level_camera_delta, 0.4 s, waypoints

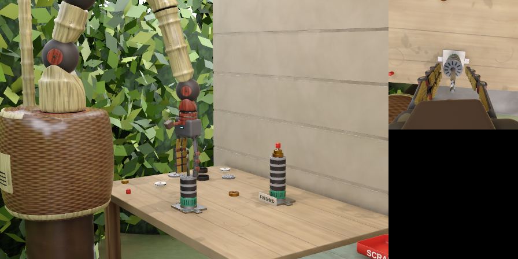R -25 439 1938, -1 100 1, 62 1 -78, 67. Base. Camera 581, 0 15 99, 100 1 0

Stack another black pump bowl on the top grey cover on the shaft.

R501409517 B500500500
